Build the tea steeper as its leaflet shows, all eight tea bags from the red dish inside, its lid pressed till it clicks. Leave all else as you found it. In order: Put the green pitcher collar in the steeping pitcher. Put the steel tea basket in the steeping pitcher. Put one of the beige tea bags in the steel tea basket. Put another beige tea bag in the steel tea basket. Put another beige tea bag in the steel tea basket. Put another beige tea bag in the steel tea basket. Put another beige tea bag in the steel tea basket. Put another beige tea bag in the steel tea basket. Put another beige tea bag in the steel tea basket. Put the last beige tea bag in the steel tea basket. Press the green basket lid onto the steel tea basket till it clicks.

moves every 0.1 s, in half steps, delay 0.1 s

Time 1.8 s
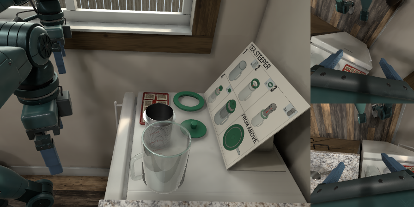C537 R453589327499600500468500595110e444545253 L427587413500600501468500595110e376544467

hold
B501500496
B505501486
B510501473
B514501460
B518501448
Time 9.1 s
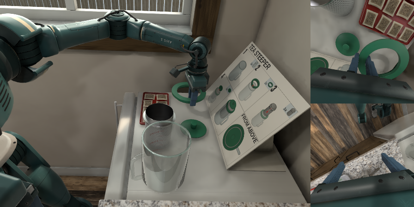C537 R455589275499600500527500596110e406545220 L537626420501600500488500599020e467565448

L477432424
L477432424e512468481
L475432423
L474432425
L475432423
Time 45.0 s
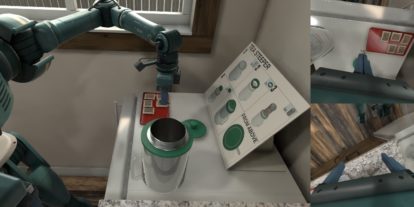C537 R455589275499600500527500596110e406545220 L510615402500600500512500599002e458557456

L502432419
L501434423
L501434421499502502500e535458441
L502442415
L501456410
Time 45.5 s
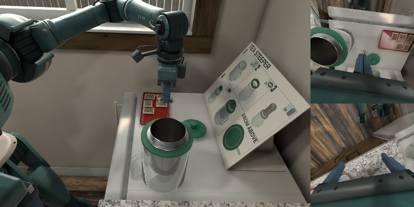C537 R455589275499600500527500596110e406545220 L511597381500600500512500599002e468547442

L501480406500500500500
L501500406
L501508421
L501508442
L501504470
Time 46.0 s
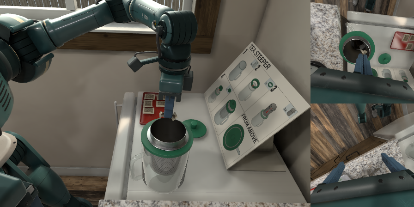C537 R455589275499600500527500596110e406545220 L511592357499600500512500599002e477542423

hold
hold
hold
hold
hold
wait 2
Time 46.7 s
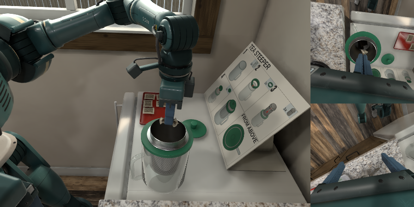C537 R455589275499600500527500596110e406545220 L511593353500600500512500599002e478543420

L500524500e501504503
L500548500e503512503
L501566503
L501568503
L499558502
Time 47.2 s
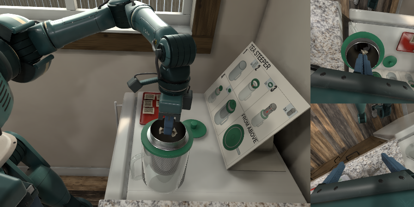C537 R455589275499600500527500596110e406545220 L511601354500600500513500599002e478545421

L500544500500500500524
L500524500
hold
hold
L500494500
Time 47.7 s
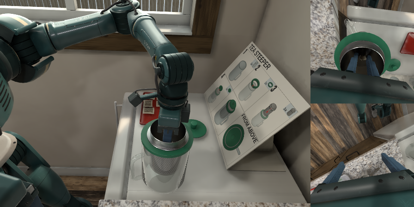C537 R455589275499600500527500596110e406545220 L511611354499600500513500599026e480550421

L500466500
L499436502500500500506
L496414516
L492412536500498500500e478462528
L487440570e468476558
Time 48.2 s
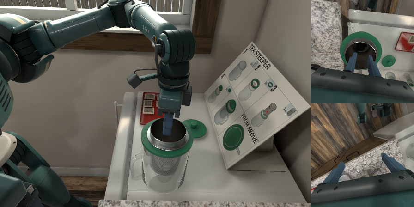C537 R455589275499600500527500596110e406545220 L511597356500600500512500599032e478545422

L480478598500496500500e460498585
L479510608
L479528606500496500500
L481550600502496501500
L483562590502496501500
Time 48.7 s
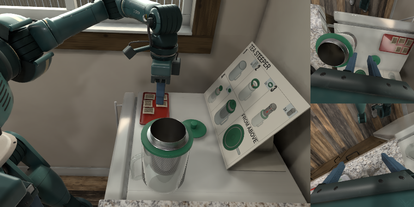C537 R455589275499600500527500596110e406545220 L506596382500600499509501600032e467546443

L484570588
L484570588500496500500
L484570588500496500500
L482570588500496500500
L483570586500496500500
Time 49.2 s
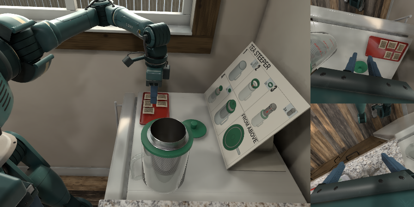C537 R455589275499600500527500596110e406545220 L501614405500600499506501600032e453558461

L484570588
L484570588502496501500
L484568582
L490560558501496498500
L494550532
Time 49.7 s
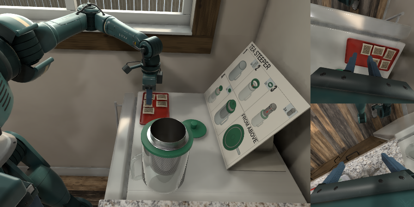C537 R455589275499600500527500596110e406545220 L497633428500600500503500600032e437566470

L497528512
hold
L500500500
hold
L500504500
L501520498
L503536499
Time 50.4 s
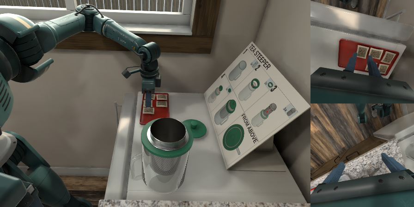C537 R455589275499600500527500596110e406545220 L496638430500600500502500600032e435567471

L503540499
L503534499
L501524498
L501514498500500500468
L500506500
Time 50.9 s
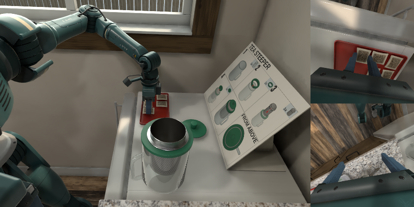C537 R455589275499600500527500596110e406545220 L496646430500600500502500600032e437568470

L500504500
hold
hold
hold
hold
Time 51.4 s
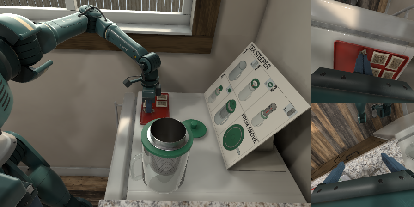C537 R455589275499600500527500596110e406545220 L497647430500600500502500600001e438568470

hold
L500500500
L499476497
L500446489
L505428465
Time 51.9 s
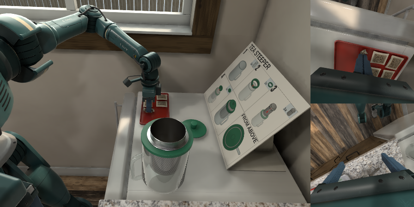C537 R455589275499600500527500596110e406545220 L496645430500600500502500600002e437567470

L510422444
Re500500500 L513426430e546474477
L516430422
L517430421
L513434419499502502500
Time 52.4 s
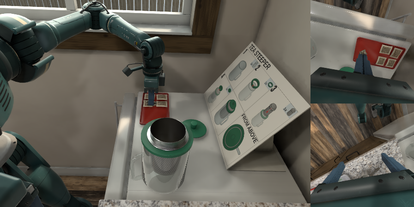C537 R455589275499600500527500596110e406545220 L499626415501600500502500600002e445562466

L515432420
L516434422
L514432422
L514432422
L514432422e546458439
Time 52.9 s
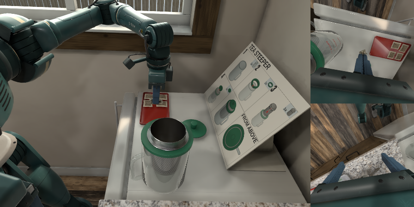C537 R455589275499600500527500596110e406545220 L504608394500600500503500600002e460554454

L515434420e541452435
L516444416
L519458410
L518480406
L518500406
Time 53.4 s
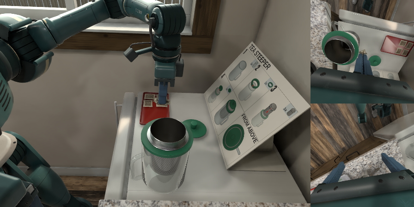C537 R455589275499600500527500596110e406545220 L508592371500600500502500600002e471543436

L516508422
L511508444
L506504470
L502502490
hold
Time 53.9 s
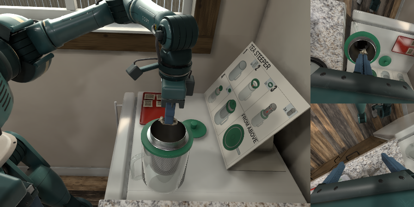C537 R455589275499600500527500596110e406545220 L511593354500600500503500600002e478542420

hold
hold
hold
hold
hold
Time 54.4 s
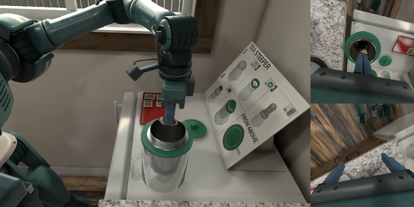C537 R455589275499600500527500596110e406545220 L511593354500600500503500600002e478542420

hold
L500500500499500502500
hold
hold
L500524500
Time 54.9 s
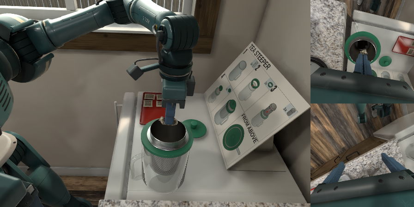C537 R455589275499600500527500596110e406545220 L511593354499600500502500600002e478542420

L500548500e503512503
L502564501
L502566501
L500558500
L500544500500500500524
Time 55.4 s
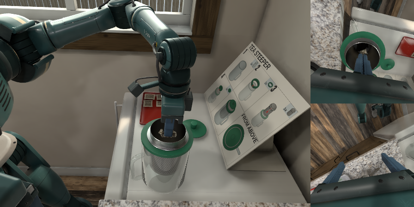C537 R455589275499600500527500596110e406545220 L512605354499600500503500600002e479546421

L500524500
hold
hold
hold
hold
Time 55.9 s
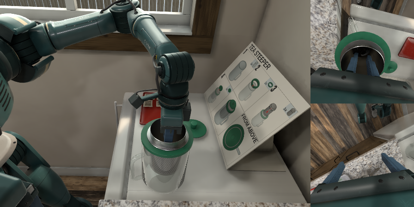C537 R455589275499600500527500596110e406545220 L512611354499600500503500600026e479549421

L500494500
L500468500
L499440502500500500506
L499418514
L497414533
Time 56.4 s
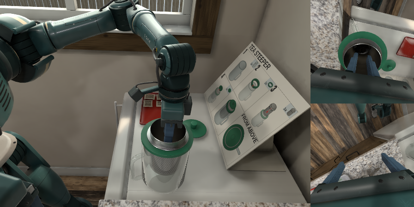C537 R455589275499600500527500596110e406545220 L511604354499600500503500600031e479546421

L499440566e471474551
L499474594500500500500e464492574
L499502610
L497520609
L499538601
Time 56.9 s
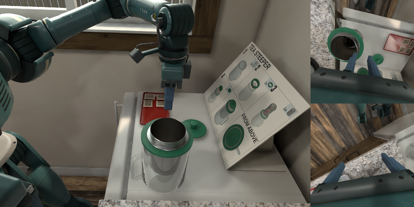C537 R455589275499600500527500596110e406545220 L511592373500600500503500600032e471543436

L499552594
L500560592
L500560592
L498560592500498500500
L498560592
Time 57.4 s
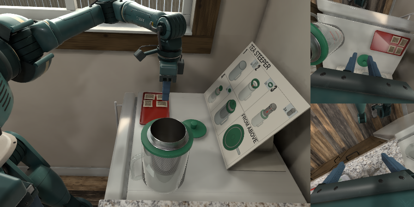C537 R455589275499600500527500596110e406545220 L511604396499600500503500600032e460554454

L500560592
L500560592
L500560592
L499560590
L499560590501500498500
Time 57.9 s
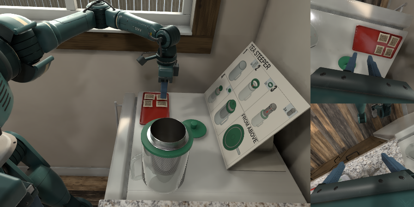C537 R455589275499600500527500596110e406545220 L510622424499600500502500600032e448562465

L498558585
L499554562
L500546532
L501528513
hold
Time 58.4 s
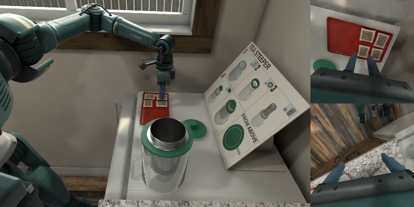C537 R455589275499600500527500596110e406545220 L509636442499600500502500600032e441566468

hold
hold
hold
L501518498
L501538498e510498497
L500542500e512498496
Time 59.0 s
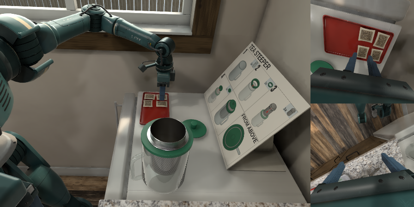C537 R455589275499600500527500596110e406545220 L510639442500600500502500600032e442566468

L501534498e510500496
L501524498e507504499
L500514500500498500468e504502500
Le502500501
L500502500
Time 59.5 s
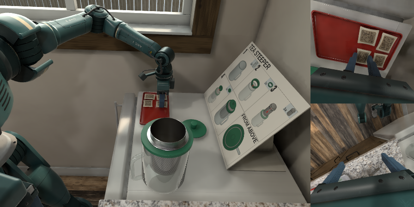C537 R455589275499600500528500596110e406545220 L510647442499600500502500600026e444566467

hold
hold
hold
hold
hold
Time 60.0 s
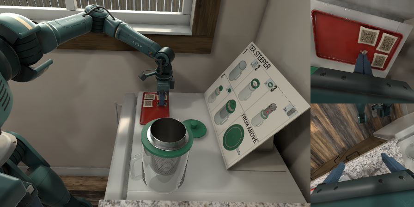C537 R455589275499600500527500596110e406545220 L510647442500600500502500600001e444566467

L500496500
L500472496
L500442485
L500428457
L501426432
